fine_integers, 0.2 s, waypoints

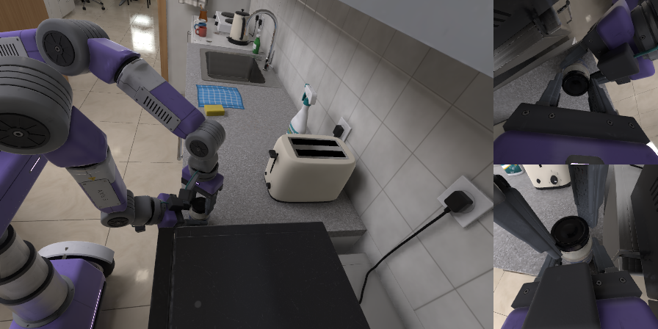R 571 -25 37, 83 23 -50, 27 -96 0, 58. L 574 -26 93, 0 0 -100, -78 62 0, 50. Camera 534 -454 644, 24 71 -66, 97 -16 18
57082,-2541,3723,-25858,-3516,-14896,5762,57372,-2577,9315,-13677,28268,58,4964

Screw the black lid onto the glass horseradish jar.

57035,-2504,3736,-25860,-3589,-14912,3997,57481,-2664,9015,-7365,30519,52,3012
